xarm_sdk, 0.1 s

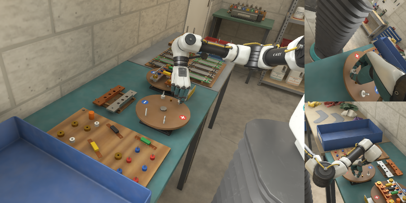R 329 -386 77, 0 0 -100, -21 98 0, 5, tips 16 33 125, 16 60 125, 7 45 63, -10 43 56, -22 42 51. Base. Camera 401 437 598, 5 -83 -56, -98 -14 12
arm.set_servo_cartesian([328.6, -386.2, 76.8, 179.7, -0.1, -167.7])
arm.set_gripper_position(43)
arm.move_thumb(15.8, 32.7, 124.5)
arm.move_index(15.6, 59.9, 125.3)
arm.move_middle(6.8, 45.2, 62.8)
arm.move_ring(-10.5, 42.8, 56.1)
arm.move_little(-22.0, 41.6, 50.6)
base.move(0.0, 0.0, 0.0)

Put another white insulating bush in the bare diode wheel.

arm.set_servo_cartesian([329.1, -386.1, 71.2, 179.8, 0.0, -167.7])
arm.set_gripper_position(0)
arm.move_thumb(17.1, 41.9, 122.2)
arm.move_index(16.6, 51.8, 122.6)
arm.move_middle(6.8, 45.4, 62.9)
arm.move_ring(-10.7, 43.1, 56.0)
arm.move_little(-21.5, 41.2, 51.2)
base.move(0.2, 0.1, 0.0)
